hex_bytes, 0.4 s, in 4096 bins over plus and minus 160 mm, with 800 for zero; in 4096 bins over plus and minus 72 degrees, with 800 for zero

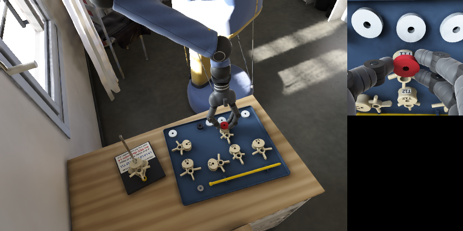R 123 893 577, 6 94 -34, 98 0 17, 26, tips 0 -26 176, 15 22 178, -15 25 178. Base. Camera 935, -9 81 58, 99 11 0

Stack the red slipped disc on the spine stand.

67F6BD4D08037FF807ECC8008207FA8007F37FC8007F47FA800800800
